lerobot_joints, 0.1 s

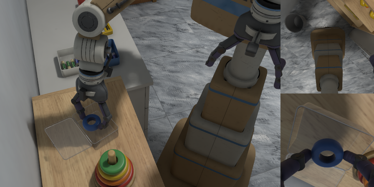R joints 110 -18 137 88 45 8 113, 491 -332 60, 21 -1 -98, 8 100 0, 46, tips 0 -31 146, 0 31 146. L joints 140 -14 -117 81 -56 53 -80, 347 -3 274, 0 0 -100, 0 -100 0, 126, tips 0 75 146, 0 -74 147. Torso joints 678. Camera 827 -15 721, -57 -28 -78, -44 90 0
{"right_j1.pos": 109.9, "right_j2.pos": -17.5, "right_j3.pos": 136.7, "right_j4.pos": 88.4, "right_j5.pos": 44.8, "right_j6.pos": 8.5, "right_j7.pos": 113.3, "right_grip.pos": 36, "right_thumb_x.pos": 0.0, "right_thumb_y.pos": -31.3, "right_thumb_z.pos": 145.7, "right_index_x.pos": 0.0, "right_index_y.pos": 30.9, "right_index_z.pos": 146.4, "left_j1.pos": 140.0, "left_j2.pos": -13.6, "left_j3.pos": -116.9, "left_j4.pos": 81.3, "left_j5.pos": -56.1, "left_j6.pos": 53.4, "left_j7.pos": -80.4, "left_grip.pos": 100, "left_thumb_x.pos": 0.0, "left_thumb_y.pos": 74.6, "left_thumb_z.pos": 146.0, "left_index_x.pos": 0.0, "left_index_y.pos": -74.1, "left_index_z.pos": 146.5, "t1.pos": 678.3}

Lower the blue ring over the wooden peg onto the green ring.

{"right_j1.pos": 115.3, "right_j2.pos": -18.6, "right_j3.pos": 135.5, "right_j4.pos": 89.2, "right_j5.pos": 48.4, "right_j6.pos": 12.8, "right_j7.pos": 112.3, "right_grip.pos": 24, "right_thumb_x.pos": 0.0, "right_thumb_y.pos": -22.0, "right_thumb_z.pos": 143.9, "right_index_x.pos": 0.0, "right_index_y.pos": 17.2, "right_index_z.pos": 143.5, "left_j1.pos": 140.0, "left_j2.pos": -13.6, "left_j3.pos": -116.9, "left_j4.pos": 81.2, "left_j5.pos": -56.1, "left_j6.pos": 53.4, "left_j7.pos": -80.4, "left_grip.pos": 100, "left_thumb_x.pos": 0.0, "left_thumb_y.pos": 74.6, "left_thumb_z.pos": 146.0, "left_index_x.pos": 0.0, "left_index_y.pos": -74.1, "left_index_z.pos": 146.5, "t1.pos": 678.3}
